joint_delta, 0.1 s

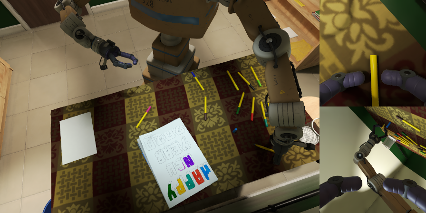R joints 69 29 -65 98 -33 16 -59, 425 59 218, 2 98 -18, -82 -9 -57, 24, tips 0 -21 130, 0 20 131. L joints 94 45 -127 28 -69 13 -95, 415 684 3, -4 33 -94, 99 10 0, 19, tips 0 18 130, 0 -17 130. Torso joints 380. Camera 753 387 734, -37 -27 -89, -48 88 -6

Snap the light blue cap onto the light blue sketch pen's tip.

R500500500500500500500501t500500500i500500500 L492497500494507503503499t500500499i500500500
